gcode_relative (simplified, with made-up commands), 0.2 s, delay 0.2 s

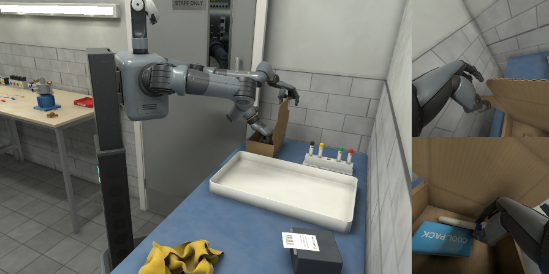R 623 -128 35, 18 -1 -98, 42 -91 8, 5, tips 18 30 123, 24 58 125, 6 45 63, -14 43 57. L 777 -56 213, 17 -16 -97, -97 15 -20, 33, tips 17 -12 124, 27 -80 125, 6 -44 75, -13 -40 66. Base. Camera -192 -1267 639, 36 85 -38, 92 -38 2

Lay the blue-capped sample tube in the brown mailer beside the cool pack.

T1 G91 G1 X-4.1 Y-3.7 Z4.0 A0.0 B0.0 C0.0 S0.0
T2 G91 G1 X0.0 Y0.0 Z0.0 A0.0 B0.0 C0.0 S32.6
